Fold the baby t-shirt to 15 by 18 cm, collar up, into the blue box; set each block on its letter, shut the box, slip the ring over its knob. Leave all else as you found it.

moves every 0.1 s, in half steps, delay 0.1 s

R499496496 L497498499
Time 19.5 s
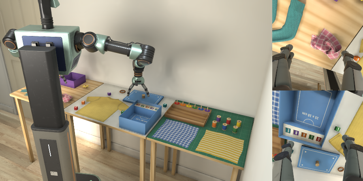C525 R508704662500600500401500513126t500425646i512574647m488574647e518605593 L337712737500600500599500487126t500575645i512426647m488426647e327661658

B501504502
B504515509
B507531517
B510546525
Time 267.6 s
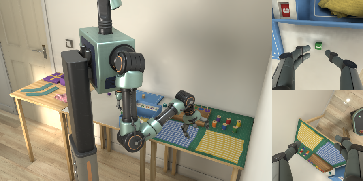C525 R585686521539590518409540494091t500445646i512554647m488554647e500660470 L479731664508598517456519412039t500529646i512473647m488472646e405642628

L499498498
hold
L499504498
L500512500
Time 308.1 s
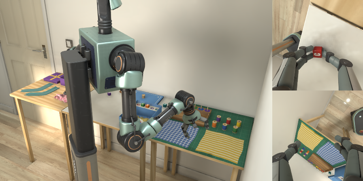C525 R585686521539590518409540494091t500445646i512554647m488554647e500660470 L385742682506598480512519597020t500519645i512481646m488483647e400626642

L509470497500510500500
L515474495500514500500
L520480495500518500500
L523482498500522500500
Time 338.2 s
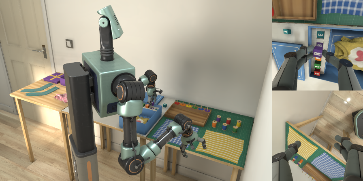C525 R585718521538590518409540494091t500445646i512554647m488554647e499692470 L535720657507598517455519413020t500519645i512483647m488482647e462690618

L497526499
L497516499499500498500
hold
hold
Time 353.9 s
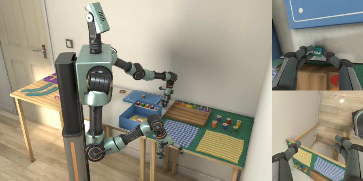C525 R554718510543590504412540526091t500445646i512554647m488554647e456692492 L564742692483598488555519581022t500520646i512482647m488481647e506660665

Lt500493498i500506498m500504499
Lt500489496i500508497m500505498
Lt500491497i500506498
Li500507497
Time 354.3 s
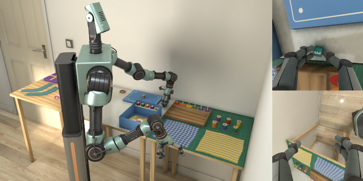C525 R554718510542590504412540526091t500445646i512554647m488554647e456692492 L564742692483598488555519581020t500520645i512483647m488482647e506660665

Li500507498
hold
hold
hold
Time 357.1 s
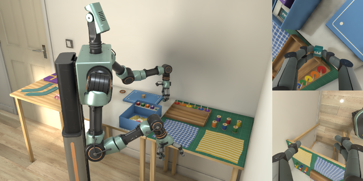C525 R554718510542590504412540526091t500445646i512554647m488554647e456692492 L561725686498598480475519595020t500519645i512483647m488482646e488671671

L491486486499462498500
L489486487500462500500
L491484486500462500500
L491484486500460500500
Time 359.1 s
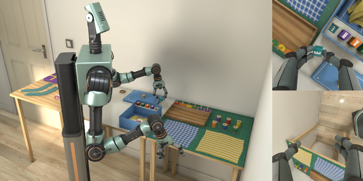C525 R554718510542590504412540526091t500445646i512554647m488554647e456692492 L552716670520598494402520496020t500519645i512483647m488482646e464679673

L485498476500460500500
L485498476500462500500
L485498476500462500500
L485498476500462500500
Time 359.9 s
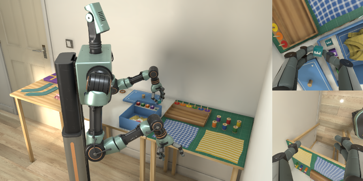C525 R554718510542590504412540526091t500445646i512554647m488554647e456692492 L547716660520598506421520442020t500519645i512483647m488482646e461687661

L488498477500464500500
L489498481500468500500
L490498482501470502500
L490500484500474500500
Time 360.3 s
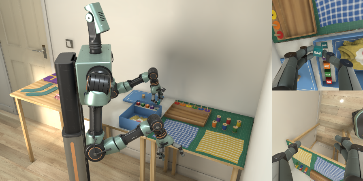C525 R554718510542590504412540526091t500445646i512554647m488554647e456692492 L544716656518598511438519424020t500519645i512483647m488482646e461690652

L493500486500478500500
L492506488500480500500
L495512491500484500500
L495522493500488500500
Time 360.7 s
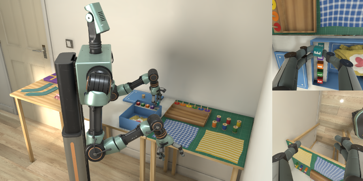C525 R554718510543590504412540526091t500445646i512554647m488554647e456692492 L543717653516598513451519415020t500519645i512483647m488482646e461692645

L495524493500492500500
L497516497
hold
hold
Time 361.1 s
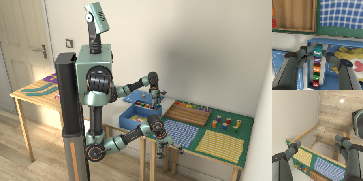C525 R554718510542590504412540526091t500445646i512554647m488554647e456692492 L543721652515598514455519413020t500519645i512483647m488482646e460693642

hold
L497498499
L497500499
L499506498500498500500
L500512500500496500500
L501514502500496500500
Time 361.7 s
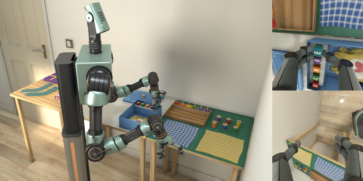C525 R554718510543590504412540526091t500445646i512554647m488554647e456692492 L543722652515598514456519412020t500519645i512483647m488482646e460693641

L499514503500496500500
hold
hold
hold
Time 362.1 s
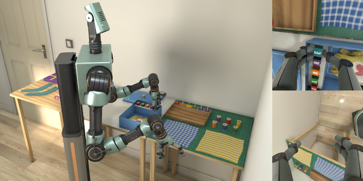C525 R554718510542590504412540526091t500445646i512554647m488554647e456692492 L543724653514598514458519411020t500519645i512483647m488482646e459693641

hold
hold
L500500500
hold
hold
L498498501
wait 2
L497498503501498497500
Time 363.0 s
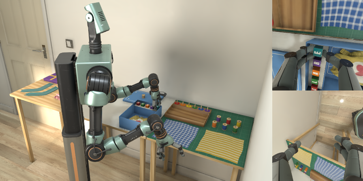C525 R554718510543590504412540526091t500445646i512554647m488554647e456692492 L543724653514598514458519411020t500519645i512483647m488482646e460693641

hold
L497500503500498500500
L498502501
L498502501
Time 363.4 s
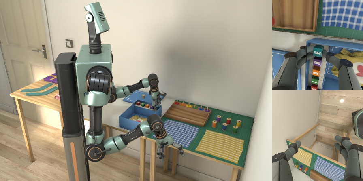C525 R554718510543590504412540526091t500445646i512554647m488554647e456692492 L543725653515598515459520411020t500519645i512483647m488482646e459693641

L497502499
L498502501
L498502501
L498502501
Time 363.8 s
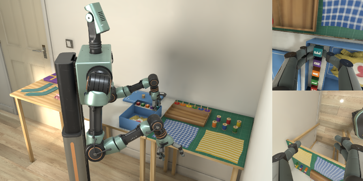C525 R554718510543590504412540526091t500445646i512554647m488554647e456692492 L543725653514598515459520411020t500519645i512483647m488482646e459693641

hold
hold
L498498501m500506498
hold
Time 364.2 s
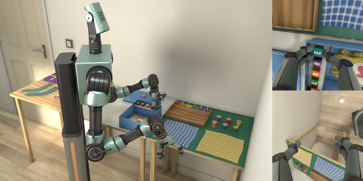C525 R554718510543590504412540526091t500445646i512554647m488554647e456692492 L543726653515598515459520411020t500519645i512483647m488482646e459693641

hold
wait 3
L499498498
L499498496500502500500
hold
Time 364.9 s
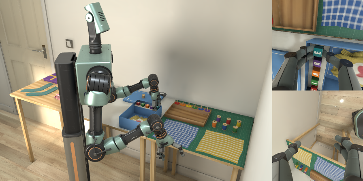C525 R554718510543590504412540526091t500445646i512554647m488554647e456692492 L543726653515598515459520411020t500519645i512483647m488483646e459693641

L499500498
hold
hold
L498500501
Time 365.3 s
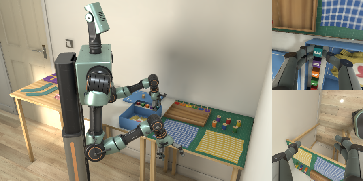C525 R554718510543590504412540526091t500445646i512554647m488554647e456692492 L543726653515598515458519411020t500519645i512483647m488483646e459693641

hold
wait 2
Lt500506500i500501500m500501500
Li500501500m500501500
Lt500505499i500501500m500499500
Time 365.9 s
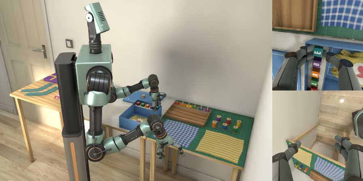C525 R554718510542590504412540526091t500445646i512554647m488554647e456692492 L543726653515598515458520411021t500521645i512483647m488483646e459693641

Lt500505499i500499500m500499500
Li500499500
Lt500500501
Lt500498501
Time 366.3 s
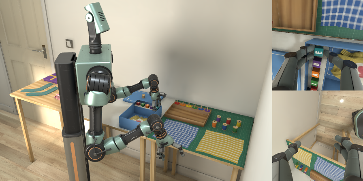C525 R554718510543590504412540526091t500445646i512554647m488554647e456692492 L543726653515598515458520411027t500527644i512483647m488483646e459693641

Lt500496502
Lt500496501
Lt500495501
Lt500497500
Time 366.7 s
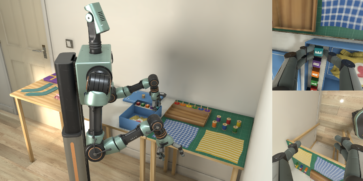C525 R554718510543590504412540526091t500445646i512554647m488554647e456692492 L543726653515598515458519411024t500524646i512483647m488482646e459693641

Lt500499499
Lt500502498i500501500m500501500
L498498501t500504498
L498494501
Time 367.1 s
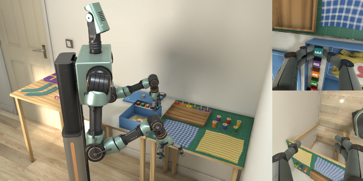C525 R554718510542590504412540526091t500445646i512554647m488554647e456692492 L543726653515598515458519411023t500522645i512482647m488482646e459693641

L498488501t500502500
L498482501t500501501
L496478499
L496474499t500500501
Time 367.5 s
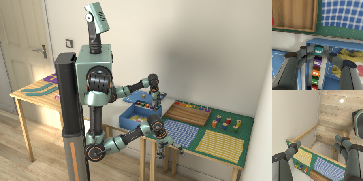C525 R554718510543590504412540526091t500445646i512554647m488554647e456692492 L543724653515598515458520411026t500526644i512483647m488483646e459693641

L496470501
L496470501
L496470501
L496474501
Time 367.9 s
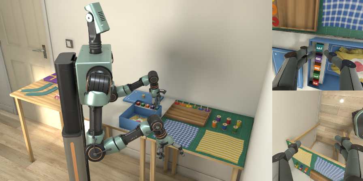C525 R554718510543590504412540526091t500445646i512554647m488554647e456692492 L543719653515598515458520411026t500526645i512483647m488483646e461693643

L498484501
hold
L497498499
hold
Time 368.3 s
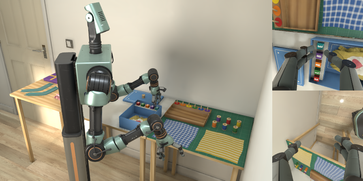C525 R554718510542590504412540526091t500445646i512554647m488554647e456692492 L542715653515598515458520411026t500526645i512483647m488483646e462692643

hold
R498490501e500492500 L498490501e501492502
R498476501e500478500 L498476501e501478502
R498460501e502464499 L498460501e501462502
R497448499e504456499 L498448501e503456501
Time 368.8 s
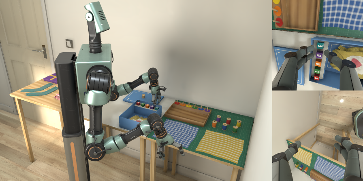C525 R554716510543590504412540526091t500445646i512554647m488554647e456690492 L542713653515598515458519411026t500526645i512483647m488483646e462690643

R497444499e506456498 L497446499e504454501
R497448499e504456499 L497448499e504456501
R498454501e503458501 L497454499e502456499
R498456501e501456502 L500454500e501456502
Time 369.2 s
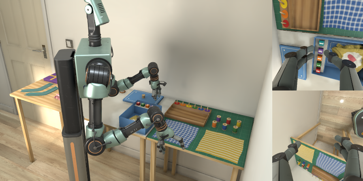C525 R554705510543590504412540526091t500445646i512554647m488554647e457681491 L542703653515598515458519411026t500526645i512483647m488483646e463681644

R498456501e501456502 L498456501e500456500
R497456499e500456500 L498456501e500456500
R497458499e500456500 L498458501e500456500
R498462501e499456503 L497460499e497456499
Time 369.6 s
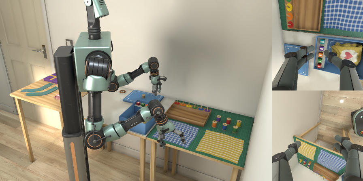C525 R554696510542590504412540526091t500445646i512554647m488554647e457672492 L542694653515598515458519411026t500526645i512483647m488483646e463672644

R498474501e495462504 L497472499e495462498
hold
hold
hold
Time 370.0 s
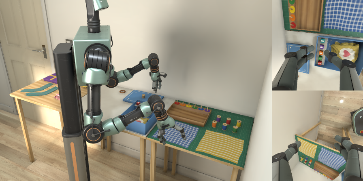C525 R554691510542590504412540526091t500445646i512554647m488554647e456665492 L542688653515598515458519411026t500526645i512483647m488483646e462665643

hold
hold
L495500515497496499500t500502500i500490499m500490500
L490502531497490499500t500507500i500485499m500485500
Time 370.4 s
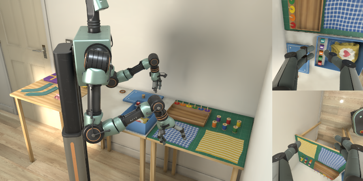C525 R554691510542590504412540526091t500445646i512554647m488554647e456665492 L542688653515598515458519411026t500526645i512483647m488483646e462665643

R498496501 L485506552496484499500i500487500
L483510565493478498500i500492500m500493500
L479516578490474497500
L476520581490472497500
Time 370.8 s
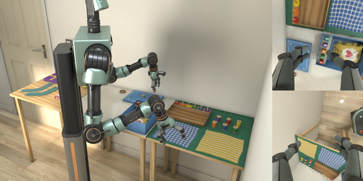C525 R554691510543590504412540526091t500445646i512554647m488554647e456665492 L540690663514598513468517407046t500532645i512470646m488469646e458661659

L474522581490470497500
L475526579490470497500
L474528577490470497500
L475530573490470497500
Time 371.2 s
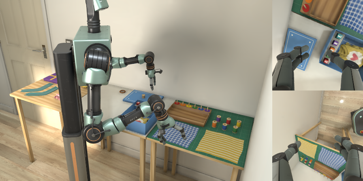C525 R554691511543590504412540526091t500445646i512554647m488554647e456665492 L535695680513599509489511401047t500533645i512468646m488469646e449648681

L475534573490470497500
L474536571490470497500
L473536569490470497500
L471536568493470498500
